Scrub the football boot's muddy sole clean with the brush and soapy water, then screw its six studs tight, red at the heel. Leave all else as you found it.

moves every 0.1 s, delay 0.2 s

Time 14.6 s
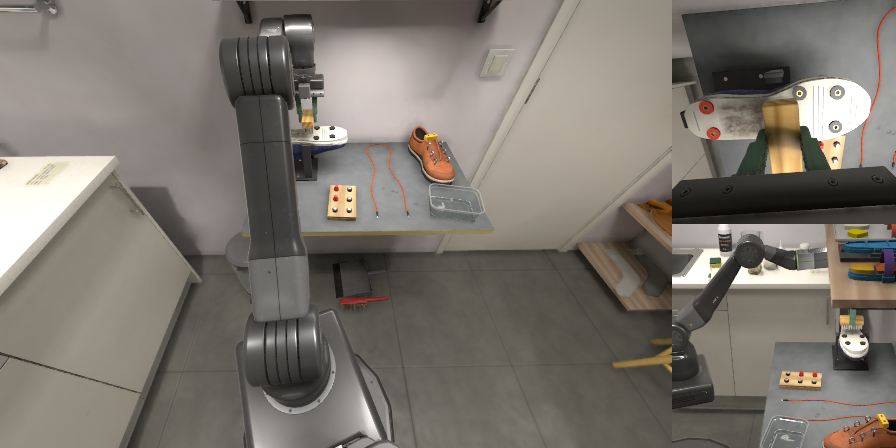C549 R478606450500600500600500502035e473542358

hold
hold
hold
hold
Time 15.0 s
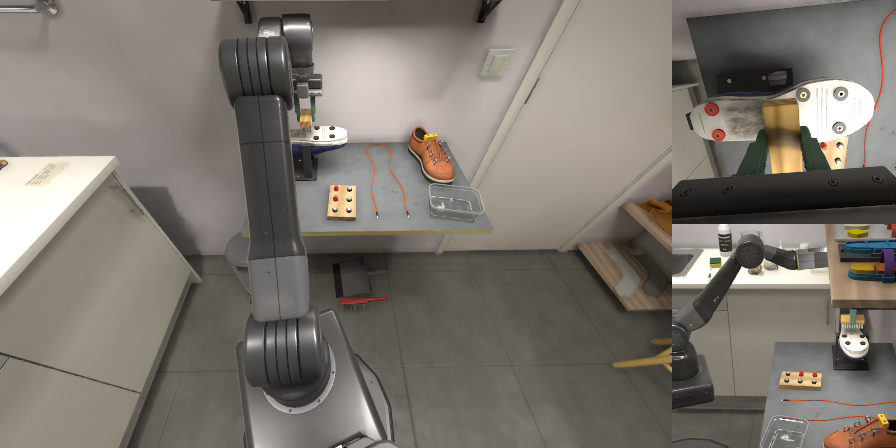C549 R478606450500600500600500502035e473542358

R500500498
hold
hold
R500498499
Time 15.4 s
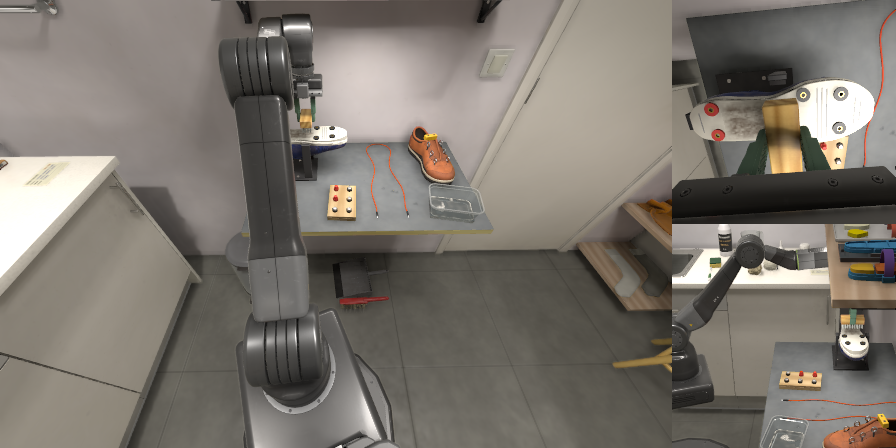C549 R478607450500600500600500502035e473542357

hold
R500502500
R500507501500501500500
R500510502
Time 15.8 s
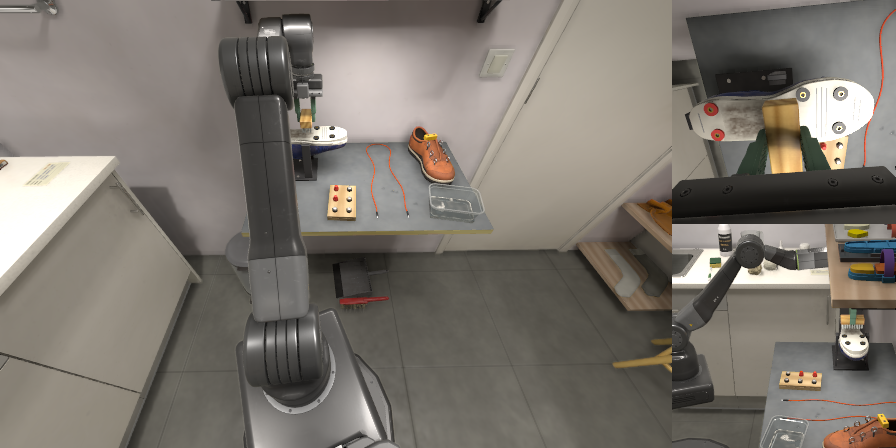C549 R478607450500600500600500503035e473542358

R500510501
R500508500
R500506500
R500504499
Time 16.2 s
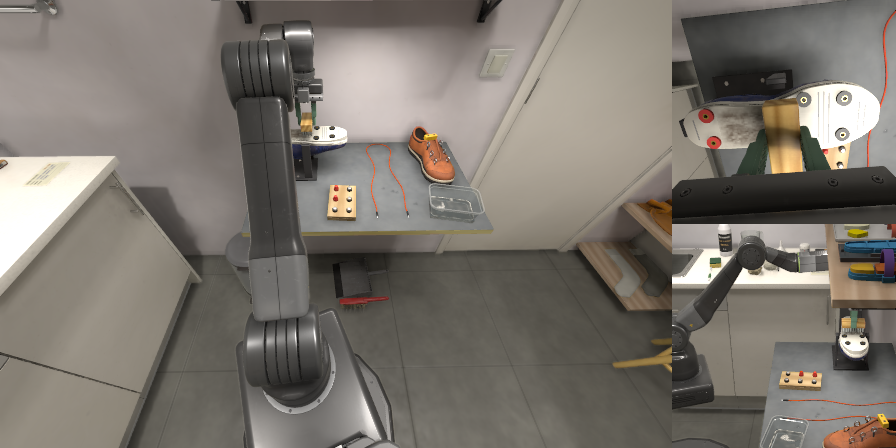C549 R478611451500600500600500502035e473543359

hold
hold
hold
R500501501
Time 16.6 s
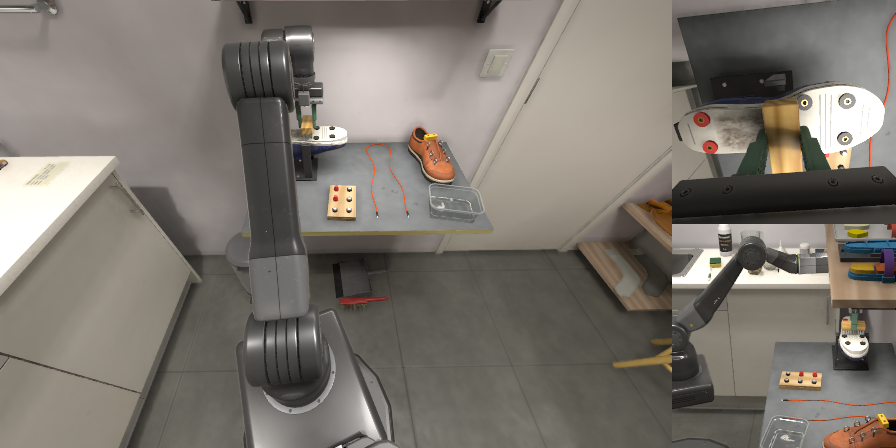C549 R478613451500600500600500502035e473543359

R499503505
R499505508
R499506509
R500506501
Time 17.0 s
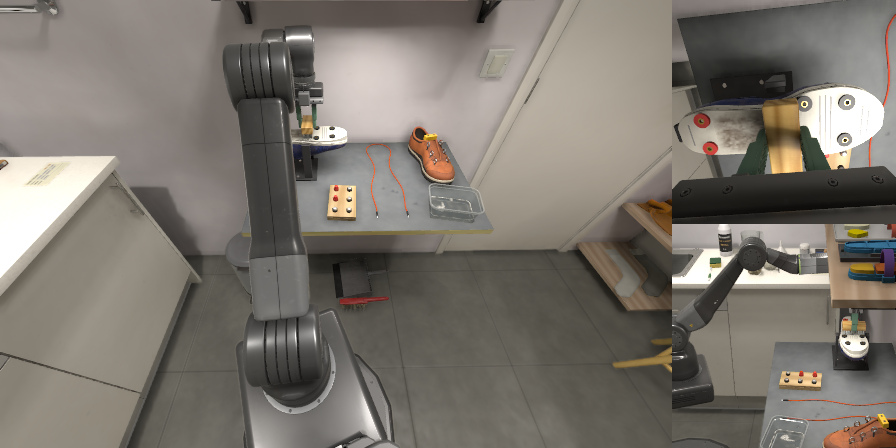C549 R478613453500600500600500502035e473545361

R500505486
R500505476
R500504478
R500504494
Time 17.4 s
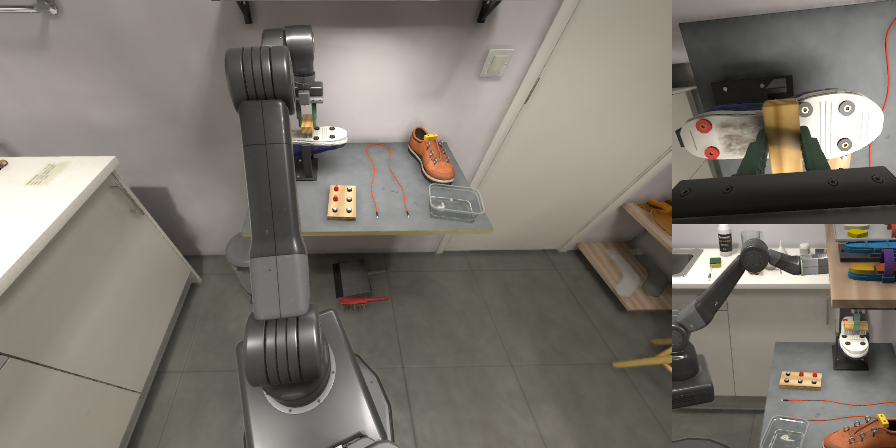C549 R478613451500600501600500502035e473542358

R499504514
R499505522
R500505518
R500505503
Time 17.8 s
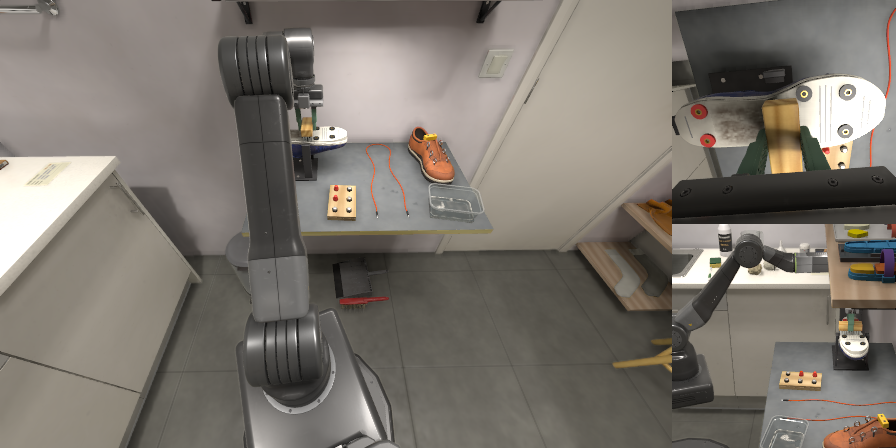C549 R478613452500600501600500502035e473545361

R500505485
R500504475
R500504478
R499504495
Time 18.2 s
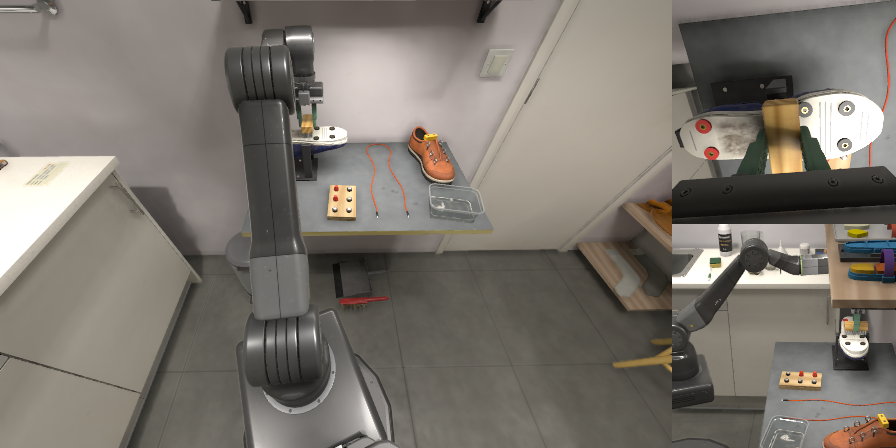C549 R478613451500600501600500502035e473542357

R499504514
R499505522
R500505518
R494505505
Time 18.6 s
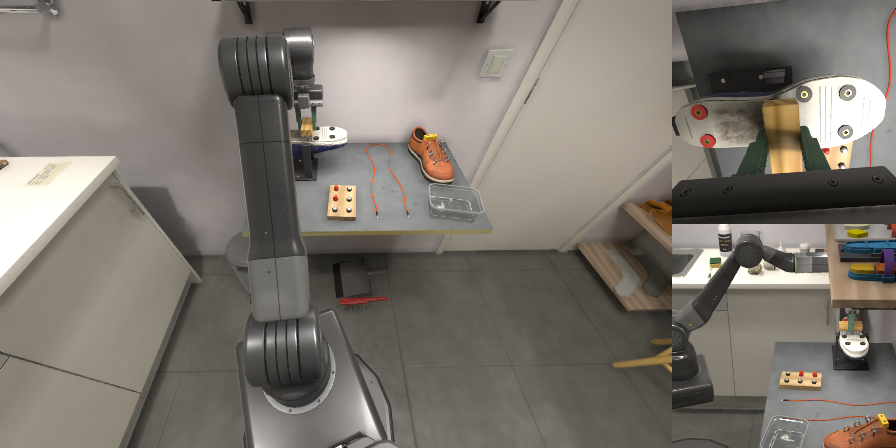C549 R478613452500600501600500502035e473545361

R483505491
R470504485
R460504489
R461504495499500500500
